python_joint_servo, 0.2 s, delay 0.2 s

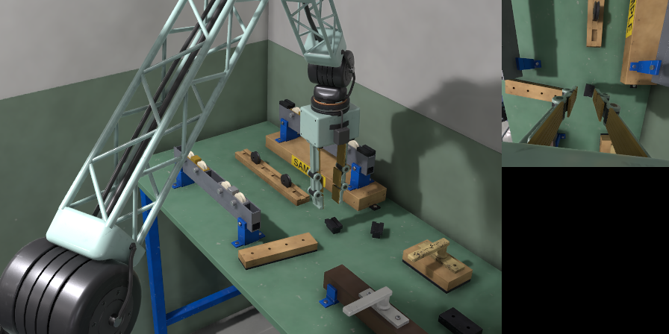R joints -14 50 93 -4 38 -53, 850 190 103, 0 -4 -100, 94 -33 2, 43. Torso joints 195. Base. Camera -284 -630 991, 62 60 -50, 69 -72 0
arm.servo_j([-0.245, 0.869, 1.624, -0.071, 0.660, -0.929])
arm.gripper.move(0.043)
torso.move(0.195)
base.move(0.000, 0.000, 0.000)

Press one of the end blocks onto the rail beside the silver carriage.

arm.servo_j([-0.206, 0.908, 1.624, -0.002, 0.603, -0.948])
